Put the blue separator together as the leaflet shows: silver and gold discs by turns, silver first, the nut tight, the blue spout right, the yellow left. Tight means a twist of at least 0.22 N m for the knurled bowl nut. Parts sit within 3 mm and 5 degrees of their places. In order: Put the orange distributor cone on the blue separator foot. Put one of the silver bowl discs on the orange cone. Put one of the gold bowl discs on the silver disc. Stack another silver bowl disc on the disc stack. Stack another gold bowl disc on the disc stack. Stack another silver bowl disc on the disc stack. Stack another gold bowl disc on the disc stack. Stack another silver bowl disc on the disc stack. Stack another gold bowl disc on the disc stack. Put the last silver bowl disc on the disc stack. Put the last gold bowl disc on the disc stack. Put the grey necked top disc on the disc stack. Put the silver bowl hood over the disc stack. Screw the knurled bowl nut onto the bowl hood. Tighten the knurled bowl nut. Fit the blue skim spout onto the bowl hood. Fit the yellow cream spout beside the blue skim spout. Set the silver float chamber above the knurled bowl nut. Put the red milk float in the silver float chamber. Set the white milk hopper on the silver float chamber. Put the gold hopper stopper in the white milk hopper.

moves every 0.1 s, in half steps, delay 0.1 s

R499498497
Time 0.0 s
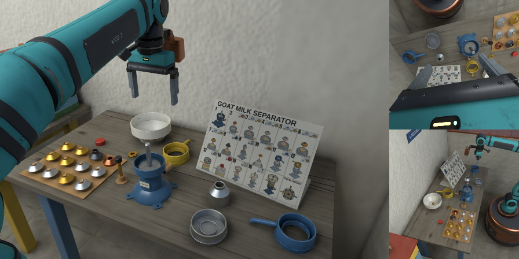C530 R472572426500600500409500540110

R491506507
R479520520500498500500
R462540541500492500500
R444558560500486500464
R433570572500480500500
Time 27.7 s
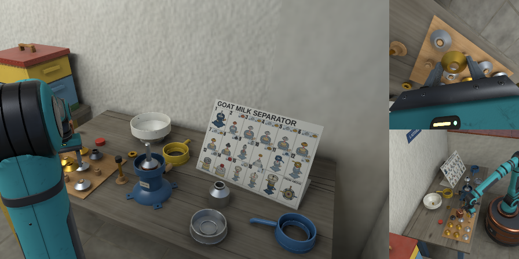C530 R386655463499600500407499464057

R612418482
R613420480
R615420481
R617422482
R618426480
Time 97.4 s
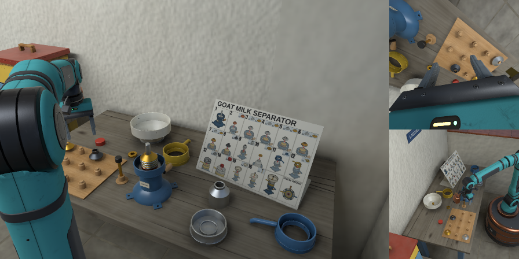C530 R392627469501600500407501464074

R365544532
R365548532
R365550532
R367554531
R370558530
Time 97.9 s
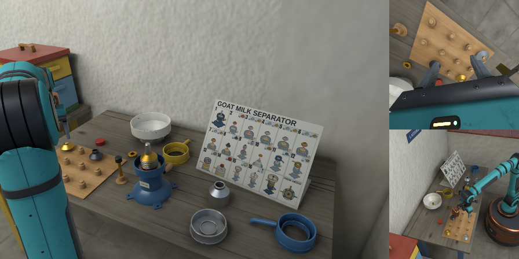C530 R367635475501600500407501464074

R374566530
R379572529
R396582523
R417586521
R448580512
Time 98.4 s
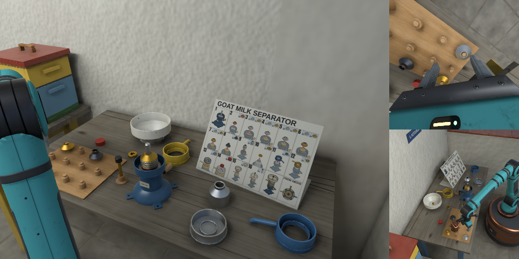C530 R341649482501600500407501464074

R474566505
R492540499
hold
hold
hold
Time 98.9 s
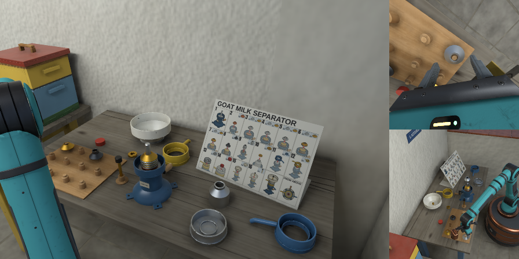C530 R335662483500600500407500464074

hold
R500512500
R498528499
R499542497
R499546497
R501544496
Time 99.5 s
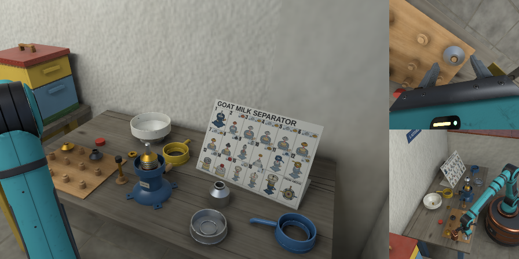C530 R334666483500600500407500464074

R501538498
R501524498
hold
hold
R501498498500500500460
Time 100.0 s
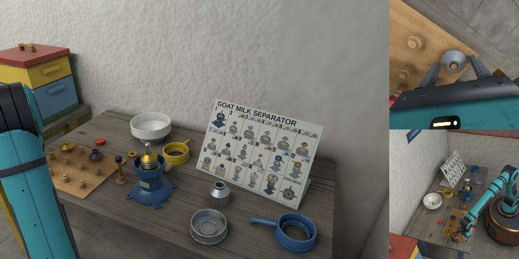C530 R334673483500600500407500464074

R501498498500500500460
R501498498500500500460
R501496498500500500490
R501496498500500500490
R501496498500500500490
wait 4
R501478498
R503458497
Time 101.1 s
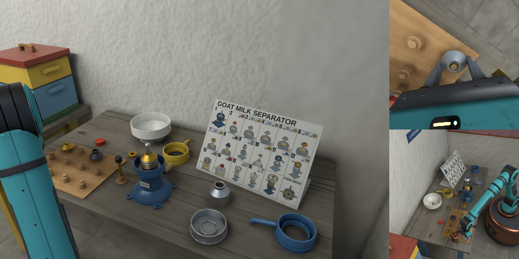C530 R334673483500600500407500464057

R513444494
R527442491
R558440484
R584434477
R611428471
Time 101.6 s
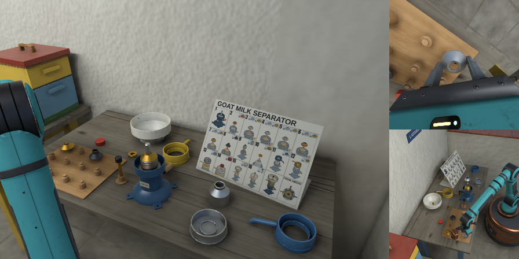C530 R338664482500600500407500464057

R623428467
R627428466
R630432465
R632432464
R634436465
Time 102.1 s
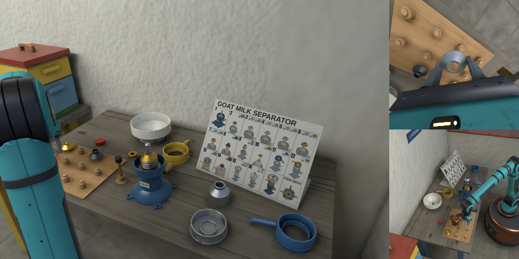C530 R364649476499600500407499464057

R635436463
R635438463
R635438463
R637440464
R636442466
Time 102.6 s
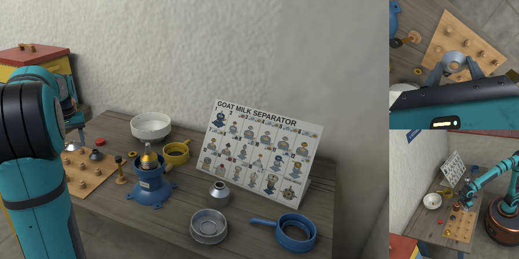C530 R392637469499600500407499464057

R639444465
R639446465
R640448463
R640452463
R641454463
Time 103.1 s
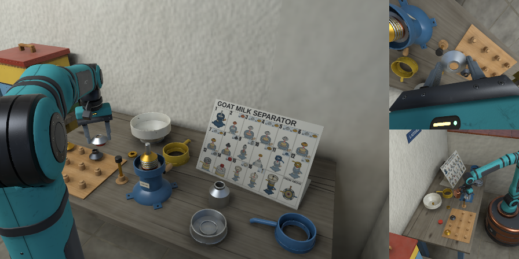C530 R417627463499600500407499464057

R644460462
R644466462
R637480464
R625496468
R596516476
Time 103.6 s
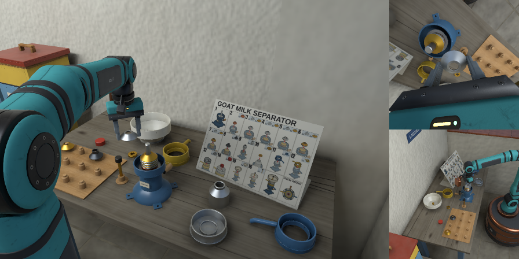C530 R448619456499600500407499464057

R562528484
R532526491
hold
hold
hold
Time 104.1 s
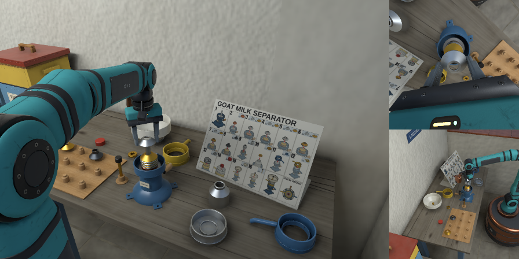C530 R458624453500600500407500464057

hold
R501508498
R501518498
R501524498
R500524500
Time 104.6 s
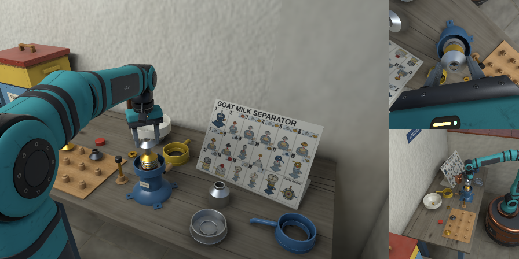C530 R458626453500600500407500464057

R501524498
R499528497
R499536497
R499542497
R501540498
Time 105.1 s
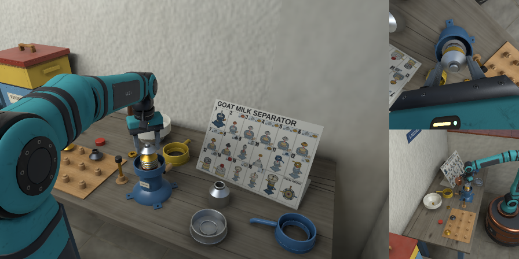C530 R458632453500600500407500464057

R501532498
R501518498
hold
hold
hold
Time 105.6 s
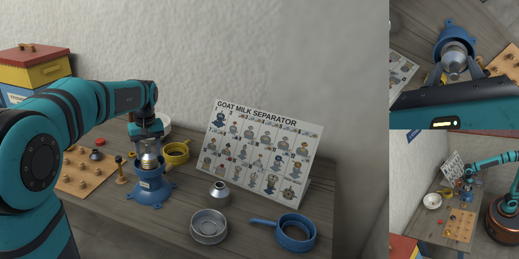C530 R458637453500600500407500464057

R499498497500500500513
hold
hold
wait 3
R501474498
R500450500
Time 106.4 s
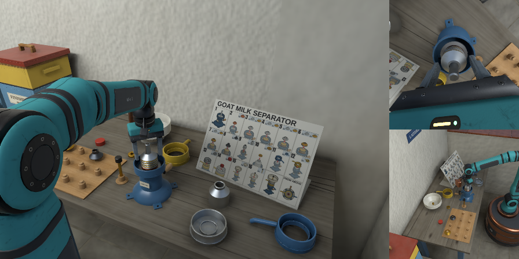C530 R458637453500600500407500464070

R498426499
R492418503
R472424517
R446438534500500500504
R417460553
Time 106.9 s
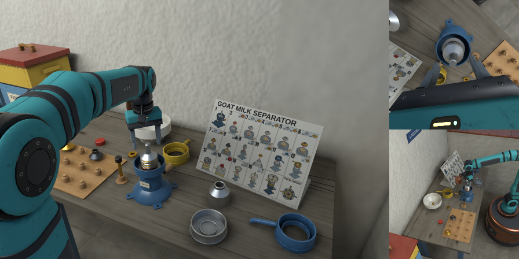C530 R457625454500600500407500464070

R396480566
R385498573
R382510576
R379518577
R379524577
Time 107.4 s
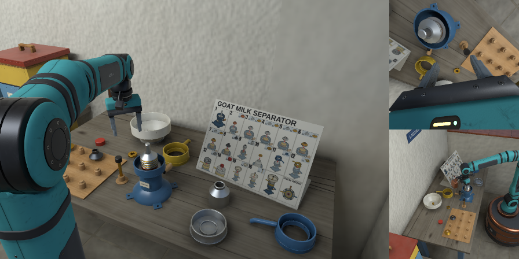C530 R437621467501600500407501464074

R379528577
R382530576
R383534574
R383536574
R384538575
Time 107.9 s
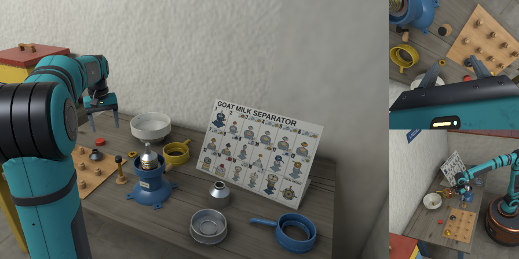C530 R411627484501600499407501464074

R384540575
R384542575
R385544573
R387548574
R388550572
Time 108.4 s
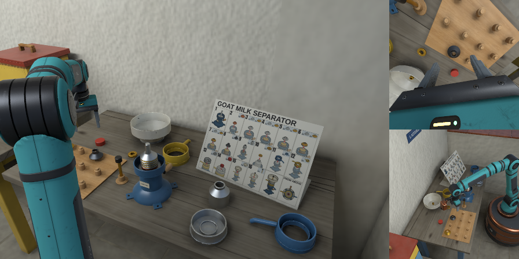C530 R387636500501600500407500464074

R388552572
R390554572
R390558571
R396562566
R411564555
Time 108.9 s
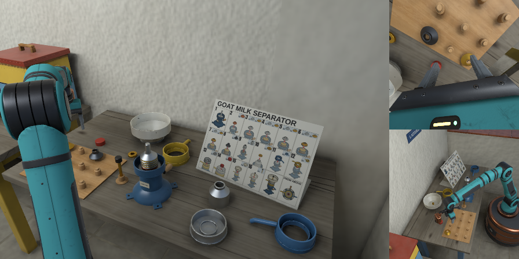C530 R366646513501600499407500464074

R432564542
R458558524
R480548512
R495532502
hold
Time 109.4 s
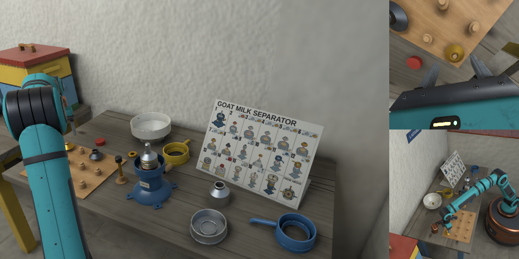C530 R352660522500600500407500464074

hold
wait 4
R501494498
hold
hold
hold
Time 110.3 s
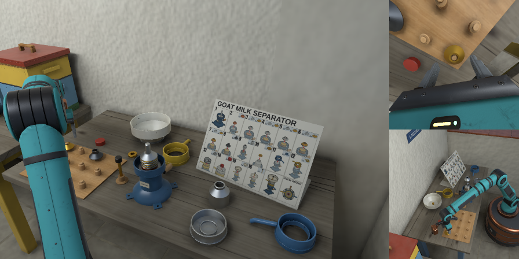C530 R352662522500600500407500464074

hold
R501512498
R501528498
R501544498
R501548498
R501544498
